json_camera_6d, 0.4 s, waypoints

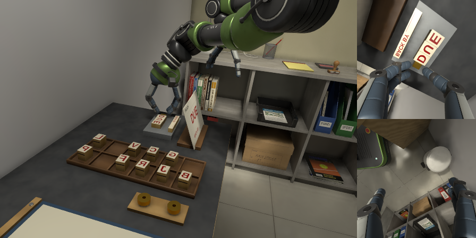R 185 -205 999, -8 90 44, -69 -36 63, 126, tips 0 -75 146, 12 74 147, -12 74 147. L -49 -31 783, -8 90 43, -98 2 -22, 23, tips 0 21 145, 12 -19 146, -12 -19 147. Base. Camera 363, 8 -90 -44
{"right": {"position": [0.185, -0.205, 0.999], "rotation": [-0.722, 0.251, -0.645, -0.688, -0.363, 0.629], "gripper": 0.126, "thumb": [0.000, -0.075, 0.146], "index": [0.012, 0.074, 0.147], "middle": [-0.012, 0.074, 0.147]}, "left": {"position": [-0.049, -0.031, 0.783], "rotation": [0.201, 0.440, -0.875, -0.976, 0.016, -0.216], "gripper": 0.023, "thumb": [0.000, 0.021, 0.145], "index": [0.012, -0.019, 0.146], "middle": [-0.012, -0.019, 0.147]}, "base": [0.000, 0.000, 0.000]}

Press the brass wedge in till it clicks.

{"right": {"position": [0.185, -0.205, 0.999], "rotation": [-0.722, 0.251, -0.645, -0.688, -0.363, 0.629], "gripper": 0.126, "thumb": [0.000, -0.075, 0.146], "index": [0.012, 0.074, 0.147], "middle": [-0.012, 0.074, 0.147]}, "left": {"position": [-0.049, -0.022, 0.787], "rotation": [0.202, 0.441, -0.874, -0.976, 0.017, -0.217], "gripper": 0.023, "thumb": [0.000, 0.021, 0.145], "index": [0.012, -0.019, 0.146], "middle": [-0.012, -0.020, 0.146]}, "base": [0.000, 0.000, 0.001]}
